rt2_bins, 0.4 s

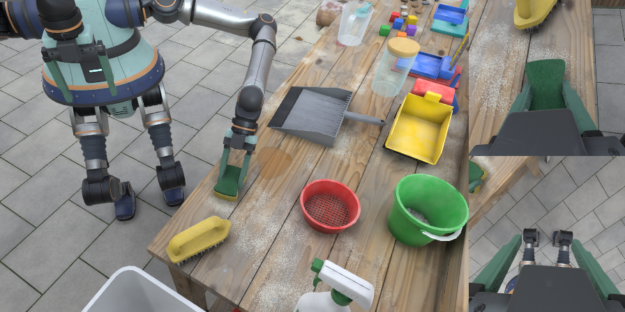R 409 30 299, 0 0 -100, 0 -100 0, 80. L 512 310 24, 52 -37 -77, -58 -82 0, 45. Camera 1026 183 731, -64 17 -75, 25 97 1

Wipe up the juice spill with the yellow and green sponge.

0 128 128 128 128 128 128 0 128 128 133 128 128 128 119
